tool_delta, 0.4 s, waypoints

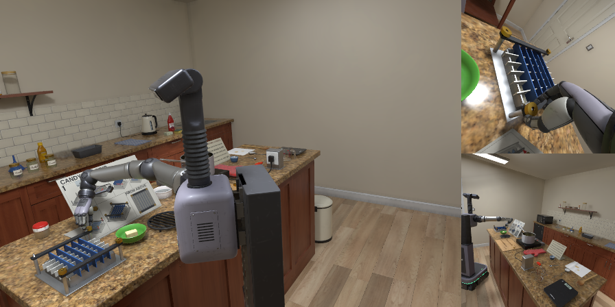R -616 564 1148, -1 100 0, -9 0 -100, 14, tips 13 20 104, 13 57 106, 5 36 62, -8 33 56. Base. Camera 657, -2 26 97, 100 8 0

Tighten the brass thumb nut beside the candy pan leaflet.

R500499500500500500486t502517495i503481494m500500498r500500497 B500500500
